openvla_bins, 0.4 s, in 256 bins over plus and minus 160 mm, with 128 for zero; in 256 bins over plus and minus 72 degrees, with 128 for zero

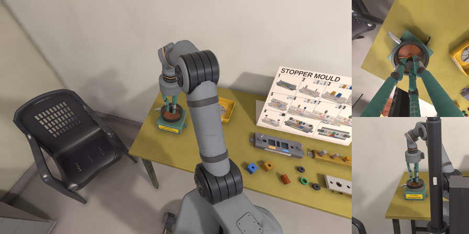R -21 -44 810, 0 60 80, 45 -72 53, 25. Base. Camera 1586, 0 -60 -80

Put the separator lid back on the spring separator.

128 123 122 128 128 128 76 128 128 128
